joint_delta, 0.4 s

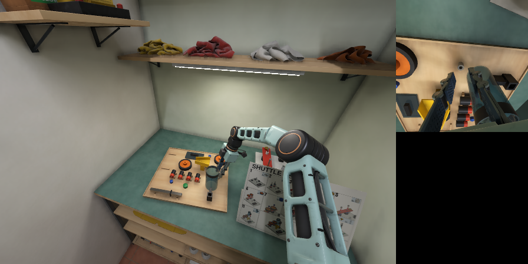R joints 2 66 36 66 -20 59 86, 600 239 71, -14 24 -96, -87 -50 0, 33. Torso joints 401. Base. Camera 3 165 756, 78 28 -56, 33 -94 0

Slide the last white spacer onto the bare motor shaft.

R494527489493497479493500 B500500500
